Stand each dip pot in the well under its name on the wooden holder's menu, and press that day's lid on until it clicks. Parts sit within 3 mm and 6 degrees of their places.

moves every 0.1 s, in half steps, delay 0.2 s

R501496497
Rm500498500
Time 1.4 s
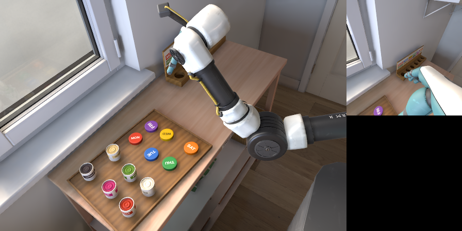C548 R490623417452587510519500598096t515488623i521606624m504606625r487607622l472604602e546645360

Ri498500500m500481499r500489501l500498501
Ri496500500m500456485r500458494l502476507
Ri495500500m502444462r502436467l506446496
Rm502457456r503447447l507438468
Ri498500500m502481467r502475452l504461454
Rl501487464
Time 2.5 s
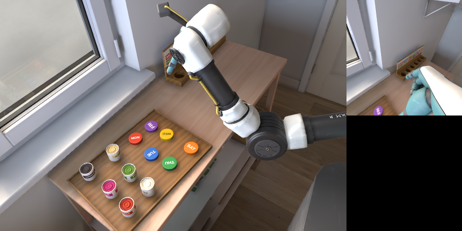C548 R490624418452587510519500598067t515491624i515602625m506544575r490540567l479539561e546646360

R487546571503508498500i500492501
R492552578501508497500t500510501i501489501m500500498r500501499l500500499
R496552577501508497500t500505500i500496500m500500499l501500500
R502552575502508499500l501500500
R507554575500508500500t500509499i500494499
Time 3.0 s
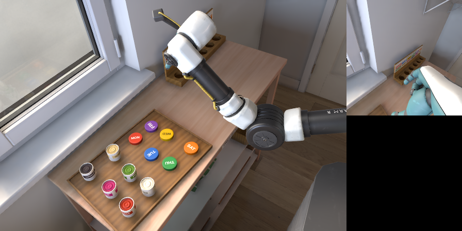C548 R487635435455588513525498597043t515507625i515585626m506544574r490540566l479539559e549649370

R512558576497508499500t501521498i502481498m500500497r500500497l500500498
R517556575497508499500t500505500i500495500m500499500r500499500l499500500
R517550565500508500500t499493500i499507500m500500501r500500501l500500501
R517540551500508500500m500500502
R513524530t500491500
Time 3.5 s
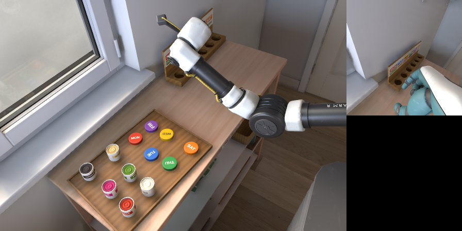C548 R490652458457589516533499594028t515517624i515577625m506543573r490540565l478539559e556654384

R507506510500502500500
hold
hold
hold
hold
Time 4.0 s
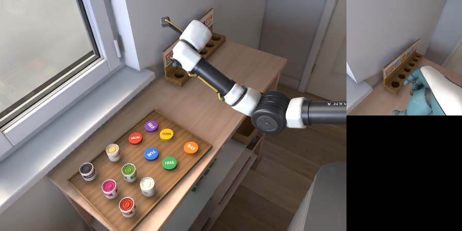C548 R492656462458589516535500594041t515508624i515585625m506544574r490540566l479539560e557654387

hold
R502492496
R501490494
R501492494
hold
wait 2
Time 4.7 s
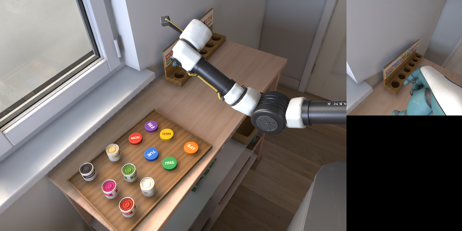C548 R492655462458589516535500594041t515508624i515585625m506544574r490540566l479539560e557654387

B502501506
B505502519
B508503534
B512505547
B515506558
B517507566
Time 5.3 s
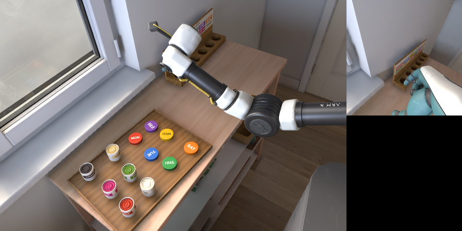C548 R479655453456589513528500596041t515508624i515585625m506544574r490540566l479539560e551654384

B517508570
B518508571
B517508568
B515507562
B513506552
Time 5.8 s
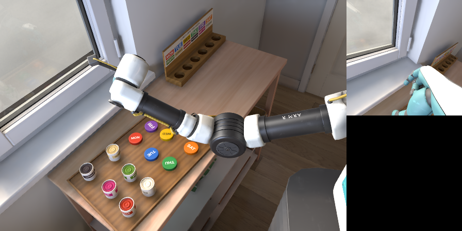C548 R436655416455589502503500600041t515508624i515585625m506544574r490540566l479539560e525654368

B510504540
B506502525
B502501510
hold
hold
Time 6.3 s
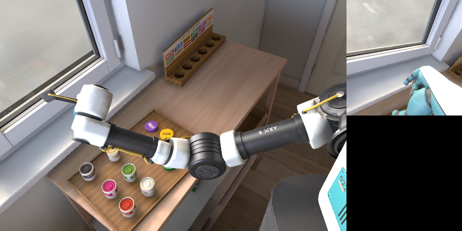C548 R416656389455589495488500599041t515508624i515585625m506544574r490540566l479539560e509654353

hold
hold
E498502
R502496498 E482517
E455542
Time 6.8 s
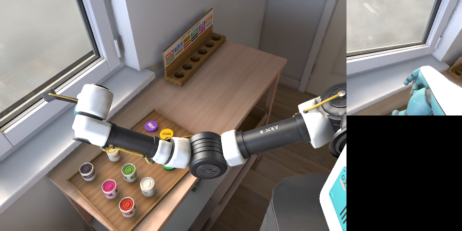C548 R416656389455589495488500599041t515508624i515585625m506544574r490540566l479539560e509654353

E429565
E420574
E433561
hold
hold
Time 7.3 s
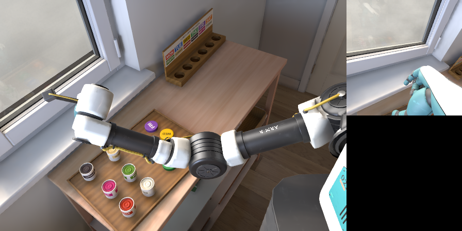C548 R416655389455589495488500599041t515508624i515585625m506544574r490540566l479539560e509654353

hold
hold
hold
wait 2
R495502473500494500500i501501500
R488512452500488500500
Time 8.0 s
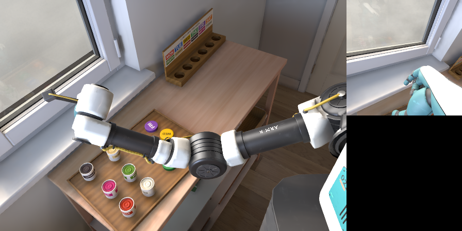C548 R416655389455589495488500599041t515508624i515585625m506544574r490540566l479539560e509654353

R488544452500488500500i500501500
R492574468500492500500
R496590480500496500500
R497592486
R498594488500496500500
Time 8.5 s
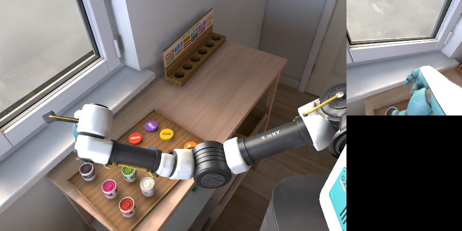C548 R413670380456589491480500598041t515508624i515586625m506544574r490540566l479539560e512661348

R500588487
R501572488501498502500
R500554491
R502528495
hold
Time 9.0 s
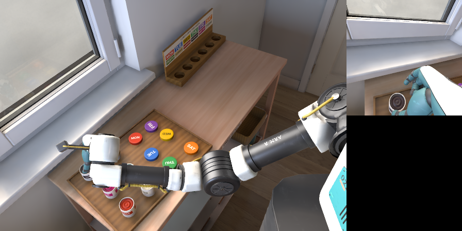C548 R412692377456589490477500597041t515508624i515586625m506544574r490540566l479539560e517668347

hold
hold
R495514496t499505500i500494500
R491530496
R494534497t500505500
R496526497t500504500i500495500
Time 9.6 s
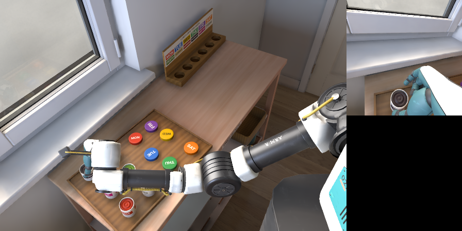C548 R411697377456589490477500597036t515511624i515581625m506544574r490540566l479539560e517668347

R501512497i500495500
R504502498500498500500t500503500i500495500
Rt500504500i500495500
R502496499t500504500i500495500
Rt500504500i500495500
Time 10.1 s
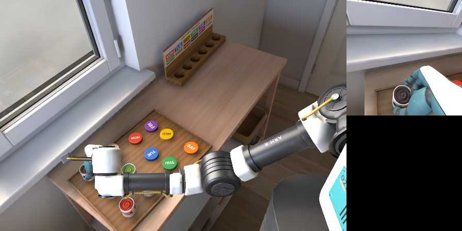C548 R410701377456589490477500597029t515516624i515576625m506544574r490540566l479539560e517668347

Rt500503500i500497500
Rt501508499i501493499m500500498r500500498l500500498
R502494499t501513498i501488498m500500497r500500497l501500497
R502486499m500500497
R504474500t501514497i501486497m500500497r500500497l501501497
R512456510500502500500t501514498m500500497r500500497
R522444524500504500500i502486497m500500497l500500498
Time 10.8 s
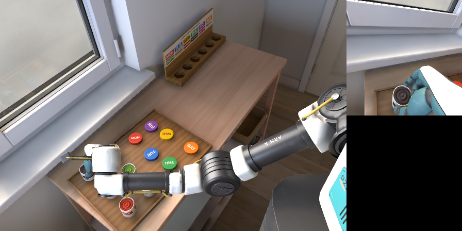C548 R410700377456589490477500597025t515518624i515573625m506544571r490540564l479539557e517668348

R536442546500508500500m500500497r500500497l500500498
R551452566500510500500
R557466576500510500500m500500497r500501497l500501498
R558476578500512500500
R559484580500512500500m500500497r500501498l500501498
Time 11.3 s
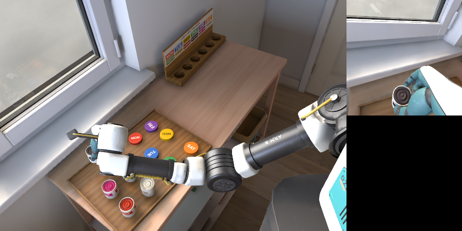C548 R419688389455589492483500598025t515518624i515573625m506544567r490540560l479540554e519671352

R560490579500512500500
R561494581502512499500m500501498r500501498
R560496579502512499500
R559496582500512500500
R559496582500512500500r499501499l500501499
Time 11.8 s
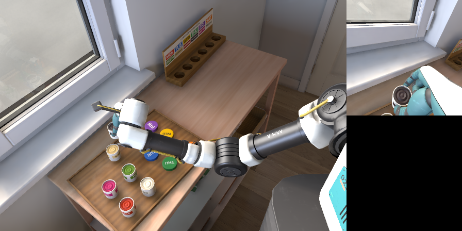C548 R436686413455589498495500600025t515518624i515573625m506545563r490542557l478541552e529679370

R560494579500512500500
R559494577502512499500
R548494565502510499500
R536496546500508500500
R521494523
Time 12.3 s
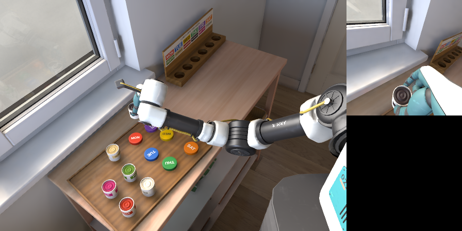C548 R450686433455589502505500600026t515518624i515573625m506545563r490543556l478542551e539681385

hold
hold
R501496497
hold
hold
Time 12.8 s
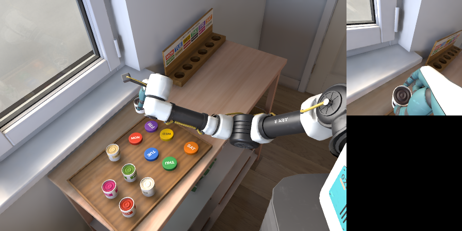C548 R453686438455589503507500600026t515518624i515573625m506545563r490543556l478542551e543681391

B499499500
B496496500
B492491500
B488487500
B484483500
B480478499
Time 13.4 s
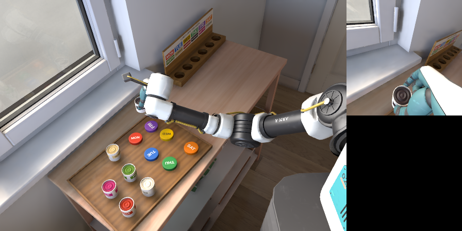C548 R455686439455589503507500600026t515518624i515573625m506545563r490543556l478542551e545680393

B476475499
B474472500
B472470500
B470468499
B469467499
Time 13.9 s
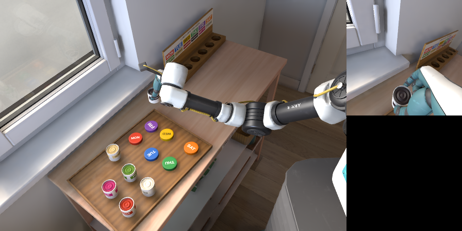C548 R467686452455589503507500600026t515518624i515573625m506545563r490543556l478542551e557680406

B469466499
B469466500
B469467500
B470468499
B472470499
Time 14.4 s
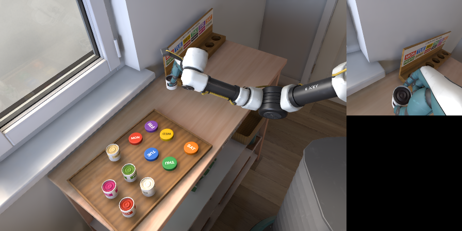C548 R484686470455589503508500600026t515518624i515573625m506545563r490543556l478542551e574680423

B474472499
B477475500
B480479500
B484483500
B488487499
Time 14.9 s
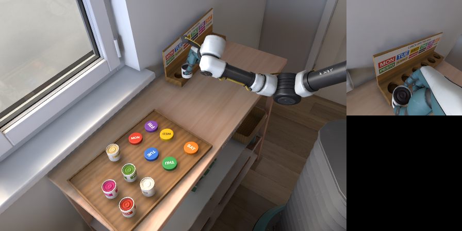C548 R501686487455589503508500600026t515518624i515573625m506545563r490543556l478542551e591681441

B492491500
hold
hold
hold
hold
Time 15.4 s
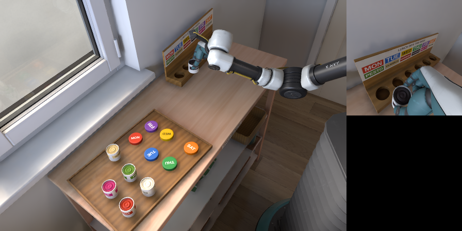C548 R506686492455589503508500600026t515518624i515573625m506545563r490543556l478542551e595681445

hold
hold
hold
hold
hold
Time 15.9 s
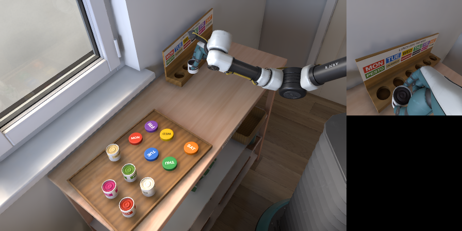C548 R506686492455589503508500600026t515518624i515573625m506545563r490543556l478542551e595680445

R515494524
R530494552
R543494575
R546494584
R548494588
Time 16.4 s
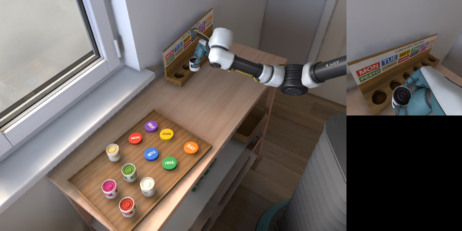C548 R508686497455589504508500600026t515518624i515573625m506545563r490543556l478542551e598679450

R549494587
R548494585
R546494584500502500500
R540494569
R530492552
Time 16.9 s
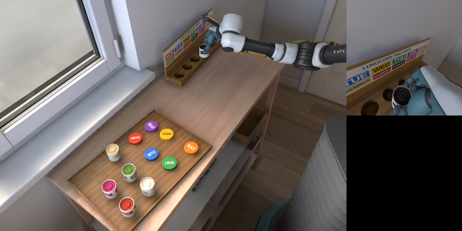C548 R522686524455589503508500600026t515518624i515573625m506545563r490543556l478542551e617665473

R517494527
hold
hold
hold
hold
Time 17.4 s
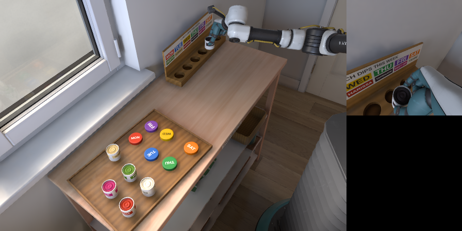C548 R527686533455589503508500600026t515518624i515573625m506545563r490543556l478542551e621660477

R486504512
R470514525
R464524526
R469528522503500501500
R481528510
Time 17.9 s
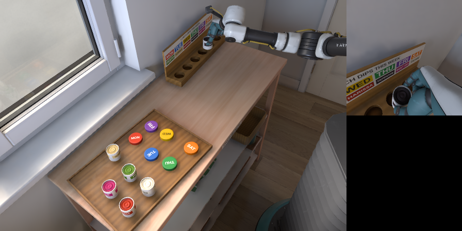C548 R523689537455589503508501600026t515518624i515573625m506545563r490543556l478542551e611664472

R495524503
R502524499
R504522498
R503520496
R501516497
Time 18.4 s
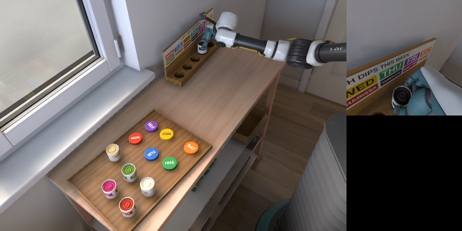C548 R519696540455589504508500600026t515518624i515573625m506545563r490543556l478542551e606667468

R501508497
hold
hold
R504498498t501511498i501490498
Rt500504500i500497500
Rt500499500i500501500
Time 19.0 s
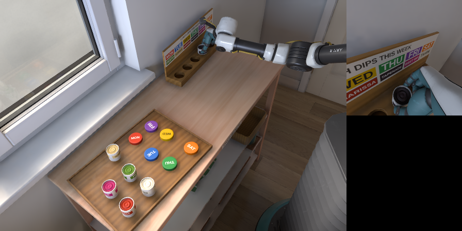C548 R519701540455589504508499600026t515518624i515573625m506545563r490543556l478542551e606668467

R503494496t500496500i500503500
R504488498t500495500i500505500
R504480498t500489500i500512500m500499505r500500503l501498504
R504462495t500492500i500510500m500499506r500499504l500499503
R504448486500498500500t500495500m500500506r500498507l501498506
R491456457500488500500i500501500m500500506r500499504
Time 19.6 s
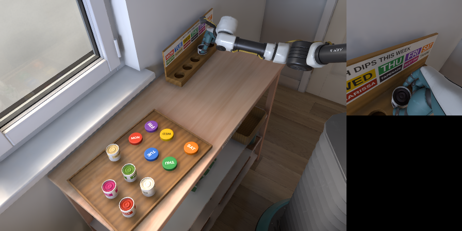C548 R519698540455589504508499600038t515510625i515582626m506544565r490542557l478541552e607667468

R473476426500478500500m500500506r500500504l500500503
R461490403500472500500r500500502l500500502
R458492398500470500500r500500502
R458494398500470500500r500500502l501499502
R457496400500468500500r500500502
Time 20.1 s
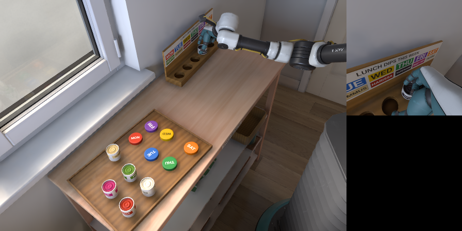C548 R513691523455589497492499600042t515507625i515586626m506544574r490541564l478540558e609670466

R456496399498468501500
R457496396498468501500r500499501
R461496398500470500500
R461496398500470500500
R460496397500468500500
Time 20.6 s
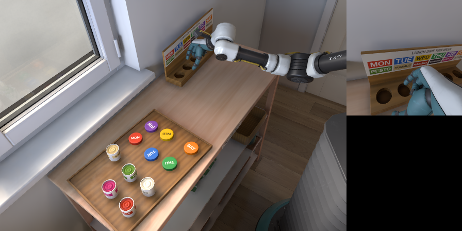C548 R501691495457589484464500593042t515507625i515585626m506544574r490540566l479539559e603678455

R462496396500468500500
R464496396500470500500
R466498396500470500500
R467496393500468500500
R467496393498468501500
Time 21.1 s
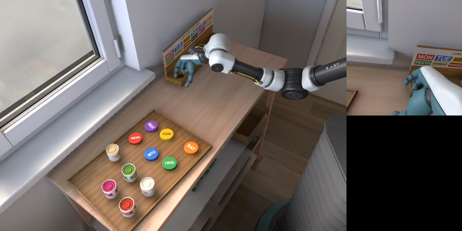C548 R491691470463589474441499581042t515507625i515585626m506544574r490540566l479539559e596682443

R469496392498470501500
R472498394500470500500
R471496393500470500500
R471496393500470500500
R472496390500468500500
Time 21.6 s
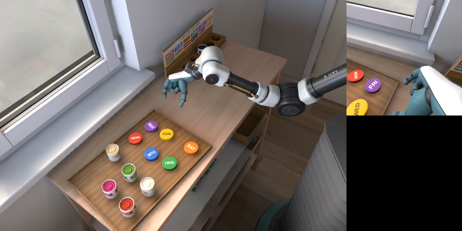C548 R483691441472589464421500561042t515507625i515585626m506544574r490540566l479539559e587683426

R473498392500470500500
R473496392500470500500
R473496392500468500500
R471496393500470500500
R470496391498470501500
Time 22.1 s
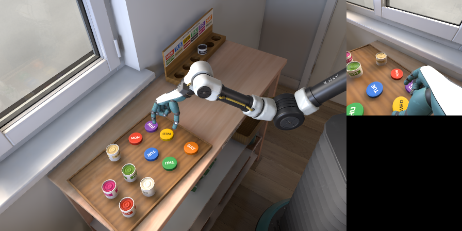C548 R475692412484589458407500536042t515507625i515585626m506544574r490540566l479539559e579679408

R473496392498470501500
R473500392500470500500
R473502392501470502500
R474504393500470500500
R478506414500476500500
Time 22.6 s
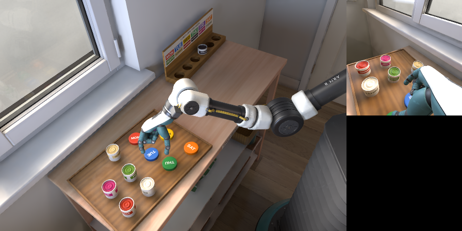C548 R467692383497589455400500507042t515507625i515585626m506544574r490540566l479539559e570669395

R484504436500484500500
R493500465499492503500
R501496488
R504498500500500500500
hold
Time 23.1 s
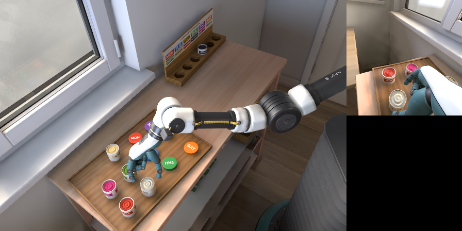C548 R462694362505589455401500488042t515507625i515585626m506544574r490540566l479539559e564656389

R502496499
R501500497t500504500i500496500
R501514493
R501532488i500496500
R501536490t500503500i500496500
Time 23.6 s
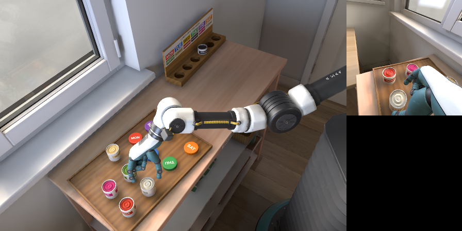C548 R462694362506589455401500488041t515508625i515585626m506544574r490540566l479539559e563656389

R502530495t500503500i500495500
R501514497t500503500i500495500
R502502499t500503500i500495500
Rt500504500i500494500
Rt500504500i500494500
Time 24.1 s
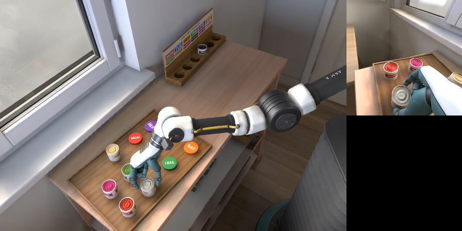C548 R462702361506589455401500488032t515513625i515577626m506544574r490540566l479539559e563654389

Rt500504500i500494500
Rt500502499i500497499
Rt501507499i501492498m500500499r500500498l500500499
Rt501512498i502488497m500500497r500500497l501500497
Rt501514498i502487497
R504494498m500500497r500500497l501501497
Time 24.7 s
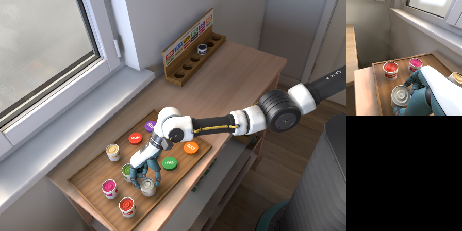C548 R462702361506589455401500488027t515516624i515572625m506544574r490540565l479539559e563655389

R504486498t501514498m500500497r500500497l501501497
R504474500m500500497
R506454515501504502500m500500497r500500497l500500498
R509442534500510500500m500500497l500500498
R515442565500518500500
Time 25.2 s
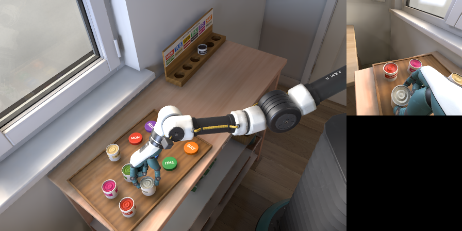C548 R462699361506589455401500488026t515517624i516571625m506544569r490540561l479540554e564657389

R520452587500524500500m500500497r500501497l500501498
R521466602500528500500
R522476604500530500500
R522488604500530500500m500501498r500501499l500501499
R522494604500528500500
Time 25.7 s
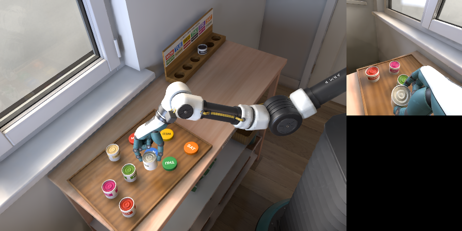C548 R466688383496589455400500509026t515517624i516571625m506544565r490541557l478541552e569668396

R520496605500528500500
R521494607500530500500r500502499
R522494604500530500500
R521496602500530500500
R521496602502530499500
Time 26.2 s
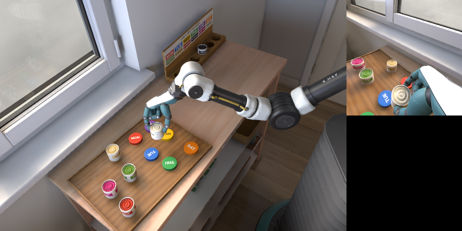C548 R470687412483589458407500536027t515517624i516571625m506545563r490542556l478541551e575676410

R520494605502530499500
R522496604500530500500
R522496604500530500500
R524496603500530500500
R526496602500530500500
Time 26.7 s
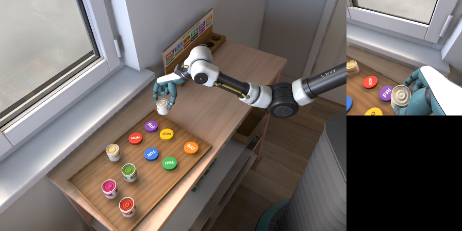C548 R475687438473589463419500558027t515517624i516571625m506545563r490543556l478541551e579678423

R530494602500530500500
R535494602503530501500
R540496599503530501500
R544494599500530500500
R549494594500530500500
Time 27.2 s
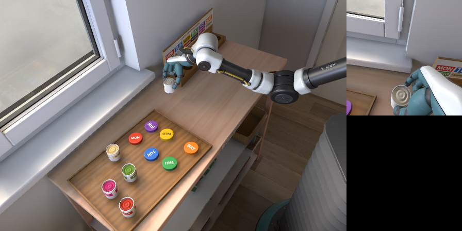C548 R483687470463589473440500580027t515517624i516571625m506545563r490543556l478541551e587677441

R555496593502530499500
R557496588502530499500
R561494587500530500500
R566494585500530500500
R568494584500530500500
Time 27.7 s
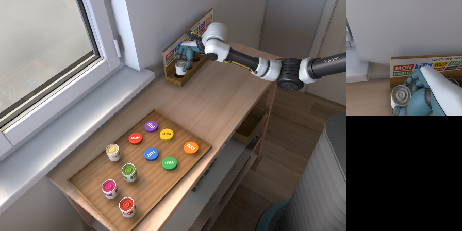C548 R496687496457589484465500594027t515517624i516571625m506545563r490543556l478541551e598674456

R569494581500530500500
R569496581500532500500
R568496579502530499500t503514498i501487498
R570496583502530499500
R570494583500530500500
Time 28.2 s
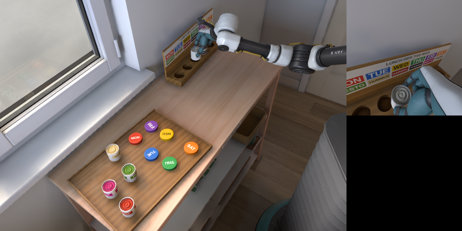C548 R514687519454589497493500600027t515517624i516571625m506545563r490543556l478541551e612668469

R569494581500530500500
R569494581500530500500
R569494581500530500500t500513498i501487497
R569494581500530500500
R568494579502530499500
